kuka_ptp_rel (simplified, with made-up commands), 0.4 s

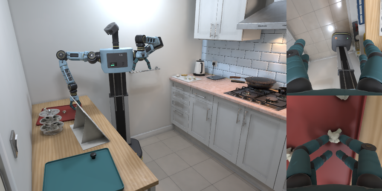R joints 33 103 -101 122 -130 29 126, 161 -441 31, 0 0 -100, -9 100 0, 19, tips 18 -17 130, 19 18 131, -19 11 129, -19 -12 129. L joints 123 32 -105 79 -64 98 -45, 514 161 458, 0 0 -100, 0 -100 0, 112, tips 19 66 131, 19 -66 131, -19 -66 131, -19 66 131. Torso joints 871. Base. Camera 2022 -121 760, -93 18 -33, 20 98 -3

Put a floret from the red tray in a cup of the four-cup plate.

R: PTP_REL {A1 -0.53, A2 7.45, A3 9.36, A4 5.37, A5 14.31, A6 5.45, A7 -16.43}
R: GRIP(4.1)
R: SET_middle({middle_x 0.0, middle_y -0.9, middle_z 0.4})
R: SET_ring({ring_x 0.0, ring_y 1.1, ring_z 0.4})
